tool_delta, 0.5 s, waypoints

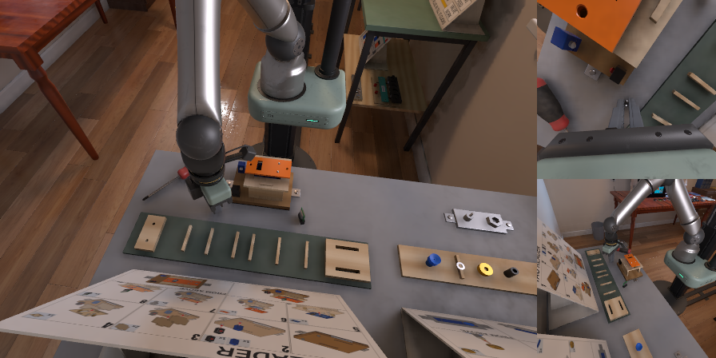R -106 579 348, 0 100 0, 51 0 -86, 8. Camera 1359, 2 80 59, 100 -3 0

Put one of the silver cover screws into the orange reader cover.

R500500479500500500492
